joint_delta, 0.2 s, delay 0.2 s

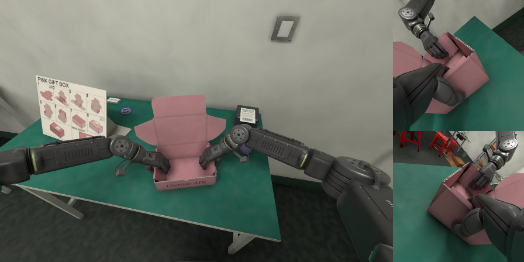R joints 60 36 -78 88 98 -58 -57, 482 -59 38, 0 3 -100, -13 99 3, 25, tips 13 29 102, 18 66 105, 3 66 105, -10 66 102, -23 62 92. L joints 76 55 -104 101 109 -37 -54, 455 156 37, 0 -3 -100, -12 99 -3, 25, tips 13 -29 103, 18 -66 105, 3 -67 105, -10 -66 102, -23 -62 92. Torso joints 731. Base. Camera 135 1 603, 70 0 -71, 0 -100 0

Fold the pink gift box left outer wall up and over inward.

R466514535484556510433484t502518492i499479495m501487496r500495499l500497500 L449526546490577513401484t502480491i499523494m500513496r500505499l501503500 B500500500
